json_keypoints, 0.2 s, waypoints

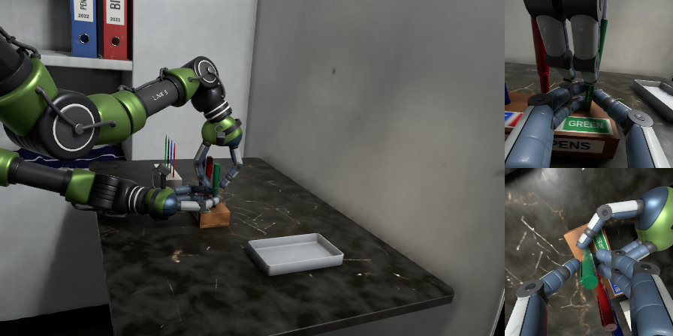R 571 150 857, -7 -2 -100, -98 20 7, 20, tips 0 -19 145, 12 18 146, -12 18 146. L 565 142 817, 100 9 0, 9 -100 1, 6, tips 0 12 146, 12 -10 147, -12 -11 147. Base. Camera 347 -709 1161, 33 90 -29, 94 -31 9
{"right": {"points": [580.0, 153.1, 976.7, 591.0, 146.1, 855.7, 551.4, 154.2, 858.5], "thumb": [0.0, -19.5, 145.3], "index": [11.5, 18.1, 146.5], "middle": [-11.5, 18.1, 146.5]}, "left": {"points": [445.7, 131.5, 817.4, 566.4, 128.8, 817.2, 564.1, 154.8, 817.1], "thumb": [0.0, 12.3, 146.0], "index": [11.5, -10.4, 147.1], "middle": [-11.5, -11.5, 147.2]}, "base": [0.0, 0.0, 0.000]}

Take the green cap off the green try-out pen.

{"right": {"points": [580.1, 153.1, 976.7, 591.2, 146.0, 855.7, 551.3, 154.3, 858.4], "thumb": [0.0, -19.5, 145.1], "index": [11.5, 19.0, 146.4], "middle": [-11.5, 19.0, 146.4]}, "left": {"points": [445.1, 132.1, 812.6, 565.5, 132.4, 812.4, 563.8, 152.4, 812.3], "thumb": [0.0, 9.4, 145.1], "index": [11.5, -8.8, 146.1], "middle": [-11.5, -9.4, 146.3]}, "base": [0.0, -0.2, 0.000]}
